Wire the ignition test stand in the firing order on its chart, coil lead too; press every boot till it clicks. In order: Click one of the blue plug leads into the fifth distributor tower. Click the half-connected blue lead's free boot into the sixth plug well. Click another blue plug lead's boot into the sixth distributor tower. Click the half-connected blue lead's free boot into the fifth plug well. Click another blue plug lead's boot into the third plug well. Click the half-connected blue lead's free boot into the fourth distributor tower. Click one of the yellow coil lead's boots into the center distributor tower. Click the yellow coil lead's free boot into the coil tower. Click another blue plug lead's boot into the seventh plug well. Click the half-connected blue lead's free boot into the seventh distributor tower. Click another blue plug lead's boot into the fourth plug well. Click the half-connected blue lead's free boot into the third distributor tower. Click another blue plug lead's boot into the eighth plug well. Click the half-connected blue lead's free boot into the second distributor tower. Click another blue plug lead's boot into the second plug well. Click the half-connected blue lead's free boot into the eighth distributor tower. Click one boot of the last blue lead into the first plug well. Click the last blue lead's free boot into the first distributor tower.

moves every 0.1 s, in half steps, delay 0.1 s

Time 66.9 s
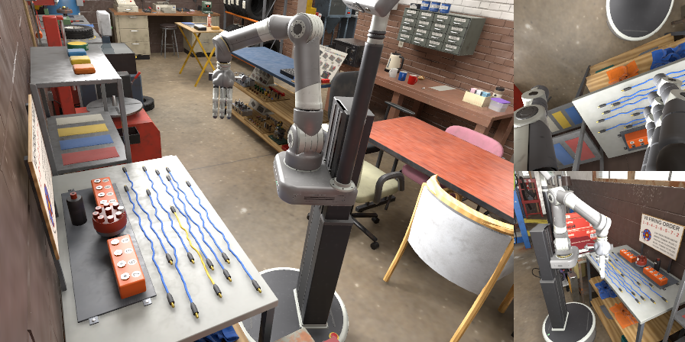C530 R470640637500600500505500400152t500408676i530590678m500590678r470590678e545543579

hold
Ri500503499r500503499
Ri500513494r500513494
Ri500520490r500520490
Ri500527483r500527483
Ri500521485r500521485
Ri500514489r500514489
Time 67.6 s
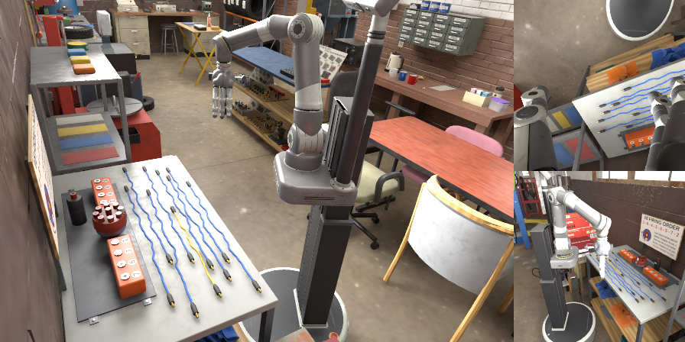C530 R470640637500600500505500400152t500407676i530618663m500590678r470618663e545543579

Ri500507494r500507494
hold
hold
B500500497
B498500490
B497500479
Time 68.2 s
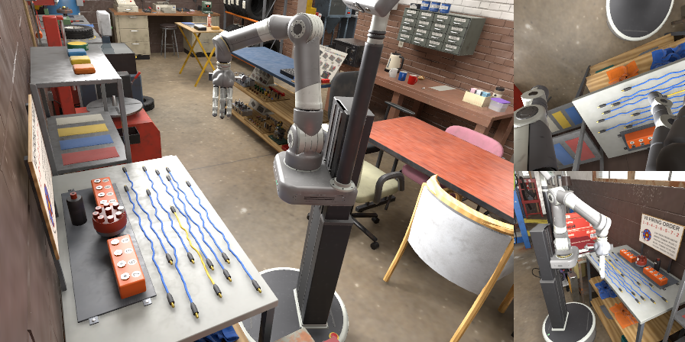C530 R470640637500600500505500400152t500407676i530625657m500590678r470625657e546543579

B495500468
R503500501 B494500459
R503500501 B492500451
B491500443
B490501436
